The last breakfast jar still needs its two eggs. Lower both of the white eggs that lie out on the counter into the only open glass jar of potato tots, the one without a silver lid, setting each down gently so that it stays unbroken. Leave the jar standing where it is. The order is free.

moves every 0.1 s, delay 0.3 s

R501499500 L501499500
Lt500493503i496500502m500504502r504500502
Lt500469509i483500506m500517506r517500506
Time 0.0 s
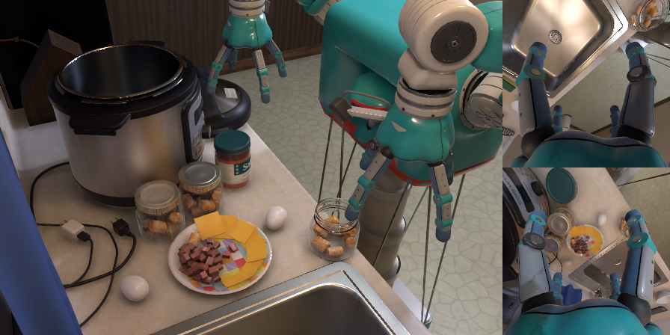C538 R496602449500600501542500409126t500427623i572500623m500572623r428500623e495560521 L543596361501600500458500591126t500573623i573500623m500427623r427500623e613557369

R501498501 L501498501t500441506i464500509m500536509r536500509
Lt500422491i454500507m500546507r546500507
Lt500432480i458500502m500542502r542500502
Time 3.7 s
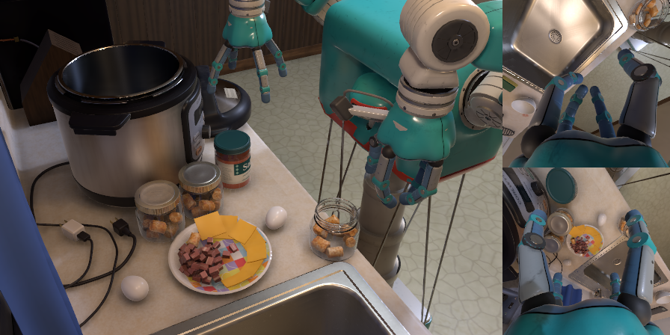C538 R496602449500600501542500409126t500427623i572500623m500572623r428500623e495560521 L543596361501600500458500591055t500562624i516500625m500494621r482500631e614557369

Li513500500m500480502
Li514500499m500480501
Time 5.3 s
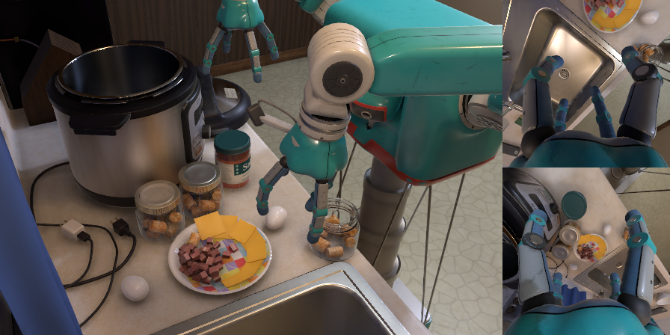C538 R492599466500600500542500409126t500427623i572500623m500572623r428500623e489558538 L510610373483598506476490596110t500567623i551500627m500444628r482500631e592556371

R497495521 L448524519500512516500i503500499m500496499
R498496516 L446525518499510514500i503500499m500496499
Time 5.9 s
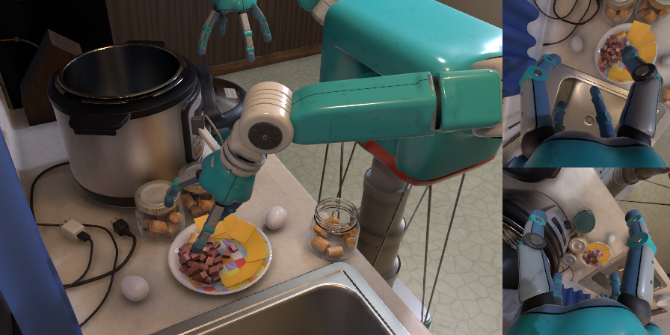C538 R490597480500600500542500409126t500427623i572500623m500572623r428500623e487557552 L478624385457589516507485599116t500567623i554500626m500438627r482500631e571568372

L472545509i504500499m500496499e471534517
L484540505i504500499m500496499e481529511
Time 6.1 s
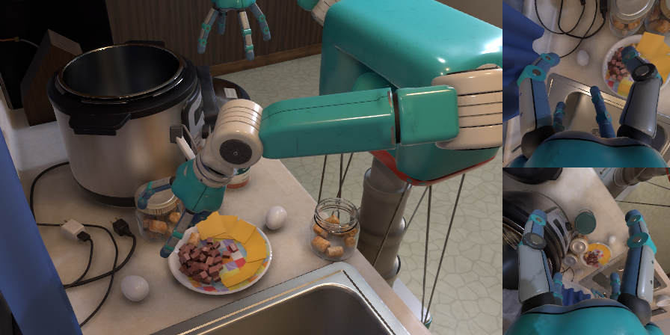C538 R489597482500600500542500409126t500427623i572500623m500572623r428500623e486557554 L464633390451585518514487598119t500567623i556500625m500435626r482500631e562574375

L493528502i504500499m500497499e489519506
L498517501
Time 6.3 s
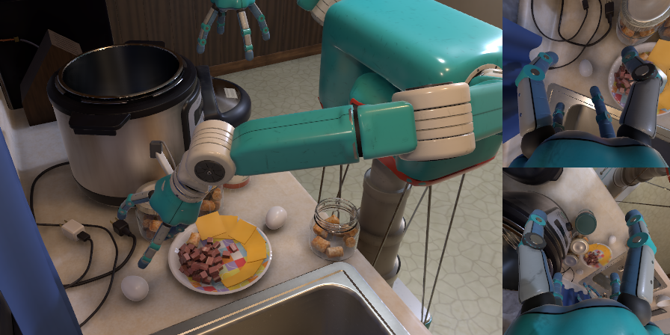C538 R489597482500600500542500409126t500427623i572500623m500572623r428500623e486557554 L455643393450585518515487598121t500567623i558500624m500433626r482500631e553582380

L500507501m500499499
Lm500499499
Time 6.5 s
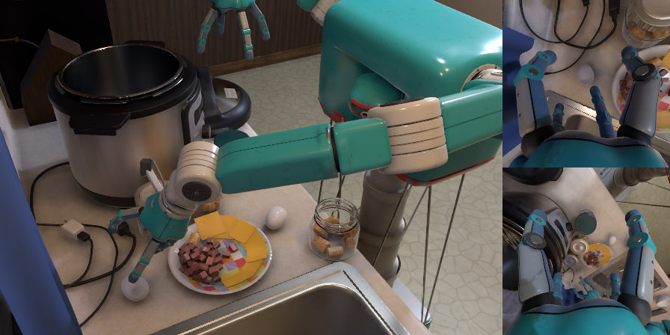C538 R489597482500600501542500409126t500427623i572500623m500572623r428500623e486558554 L451652394450585518515487598123t500567623i560500624m500431625r482500631e548588383

Lt500499500m500498499
Lm500497499
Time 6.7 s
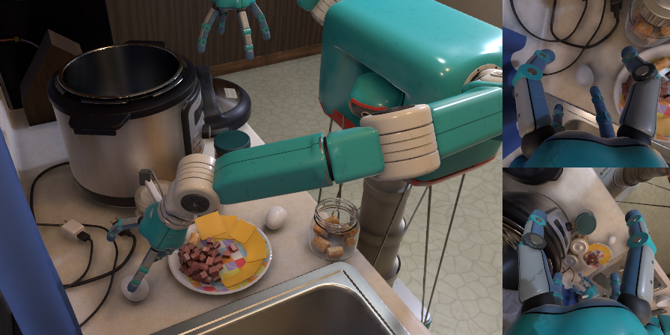C538 R489597482500600501542500409126t500427623i572500623m500572623r428500623e486557554 L450656394450585518514487598124t500567623i562500623m500429625r482500631e547591383

Lm500496498
hold
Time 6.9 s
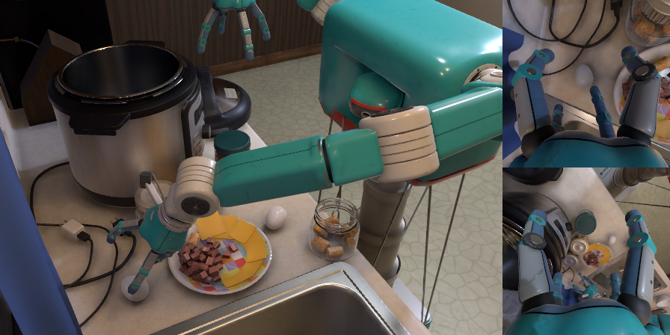C538 R489597482500600501542500409126t500427623i572500623m500572623r428500623e486557554 L450657394450585518514487598124t500567623i563500623m500429624r482500631e547591383

R502498501
R502497501 Lm500497498
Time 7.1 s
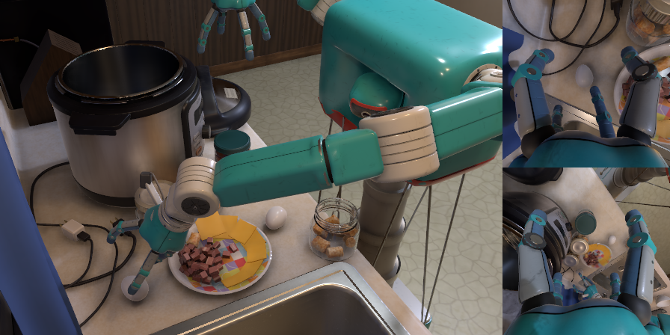C538 R489597482500600501542500409126t500427623i572500623m500572623r428500623e486557554 L450657394450585518514487598125t500567623i563500623m500428624r482500631e547591383

Lm500496498
Lm500496498
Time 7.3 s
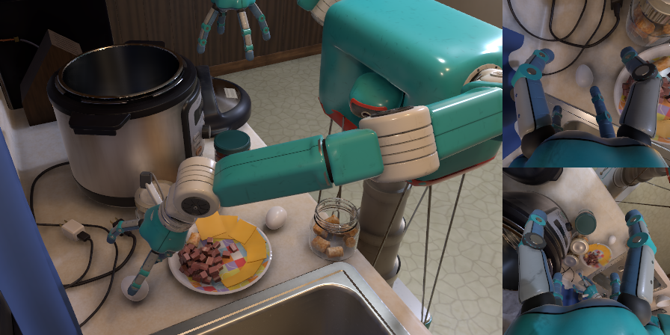C538 R489597482500600501542500409126t500427623i572500623m500572623r428500623e486557554 L450657394450585518514487598126t500566623i563500623m500426623r482500631e547591383

Lm500496498
Lm500498499
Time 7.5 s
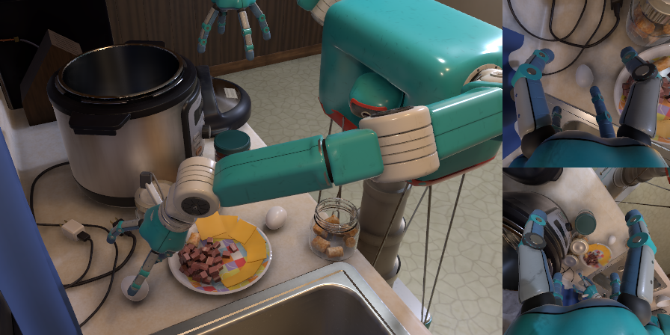C538 R489597482500600501542500409126t500427623i572500623m500572623r428500623e486557554 L450657394450585518514487598126t500566623i563500623m500425622r482500631e547591383

L499501501m500498499
L497506503m500498499
